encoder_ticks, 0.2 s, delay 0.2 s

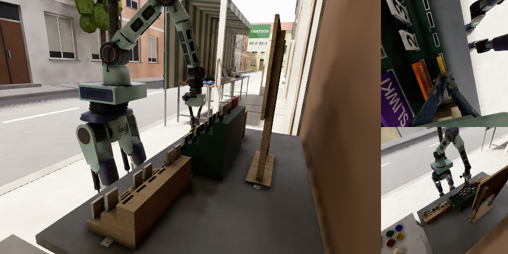R joints -3 42 19 123 -38 20 -34, 407 134 97, 2 1 -100, -100 4 -2, 6. Torso joints 433. Base. Camera 763 -888 422, -33 90 -29, 93 36 4
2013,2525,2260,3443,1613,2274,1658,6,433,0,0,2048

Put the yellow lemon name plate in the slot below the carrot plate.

1983,2555,2226,3438,1595,2240,1679,0,433,0,0,2048
